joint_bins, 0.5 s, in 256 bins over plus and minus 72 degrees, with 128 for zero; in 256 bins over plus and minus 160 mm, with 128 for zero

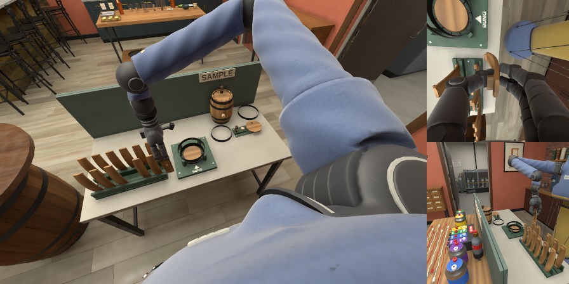R joints 101 26 -111 118 -69 12 11, 582 -39 285, -19 4 -98, -96 19 19, 3, tips 0 -16 176, 15 10 177, -15 9 178. Torso joints 881. Base. Camera 124 -42 890, 54 -31 -79, -50 -87 0

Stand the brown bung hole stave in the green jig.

132 148 121 131 126 128 110 0 128 128 128 128 128 128 128 128 128 127 128 128 128
